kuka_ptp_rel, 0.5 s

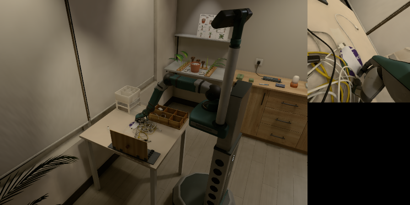R joints -1 81 75 -16 -20, 694 17 -3, 7 -21 -98, 96 30 0, 1, tips 18 34 106, 19 57 108, 6 45 63. Torso joints 756. Base. Camera -329 1239 1151, 50 -70 -51, -82 -58 0

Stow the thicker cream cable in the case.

PTP_REL {A1 -0.05, A2 -4.55, A3 4.16, A4 0.37, A5 0.03}
GRIP(0.0)
